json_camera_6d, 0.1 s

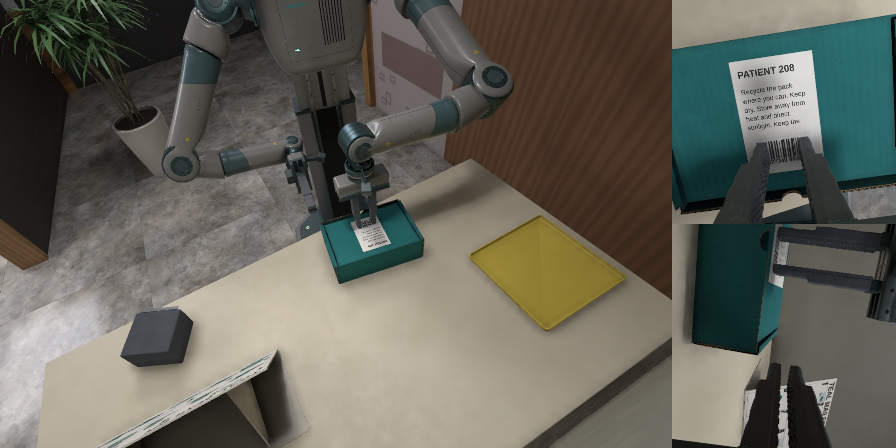R -69 -49 963, 29 76 -58, -11 -58 -81, 8. L 82 -9 935, 14 66 74, -95 29 -8, 30. Base. Camera 790, -14 -66 -74
{"right": {"position": [-0.069, -0.049, 0.963], "rotation": [0.951, -0.297, 0.083, -0.109, -0.576, -0.810], "gripper": 0.008}, "left": {"position": [0.082, -0.009, 0.935], "rotation": [0.273, 0.693, -0.667, -0.952, 0.294, -0.085], "gripper": 0.030}, "base": [0.000, 0.000, 0.000]}

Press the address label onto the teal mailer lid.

{"right": {"position": [-0.102, -0.057, 0.959], "rotation": [0.952, -0.293, 0.087, -0.101, -0.568, -0.817], "gripper": 0.048}, "left": {"position": [0.081, -0.024, 0.919], "rotation": [0.273, 0.693, -0.667, -0.952, 0.294, -0.084], "gripper": 0.070}, "base": [0.000, 0.000, 0.000]}
